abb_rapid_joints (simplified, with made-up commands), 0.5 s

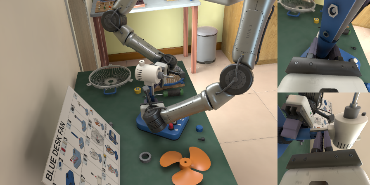R joints 40 25 -127 103 -70 -88 -158, 299 -38 183, 89 45 0, -5 10 99, 7. L joints 24 14 -64 60 -66 72 -114, 321 -29 93, -51 -82 -26, -85 53 0, 34. Torso joints 568. Base. Camera 898 770 812, -45 -70 -55, -80 59 -9
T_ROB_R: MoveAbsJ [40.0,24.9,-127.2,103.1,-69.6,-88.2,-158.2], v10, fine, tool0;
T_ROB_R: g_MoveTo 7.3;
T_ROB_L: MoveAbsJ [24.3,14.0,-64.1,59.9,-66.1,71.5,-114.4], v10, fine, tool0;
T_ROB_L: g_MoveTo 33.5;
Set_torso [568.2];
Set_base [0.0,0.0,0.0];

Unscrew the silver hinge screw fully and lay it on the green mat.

T_ROB_R: MoveAbsJ [40.5,24.4,-127.9,103.0,-69.2,-88.9,-167.8], v10, fine, tool0;
T_ROB_R: g_MoveTo 22.3;
T_ROB_L: MoveAbsJ [24.4,14.1,-64.2,60.1,-66.3,71.5,-114.4], v10, fine, tool0;
T_ROB_L: g_MoveTo 0.0;
Set_base [0.0,0.1,0.0];
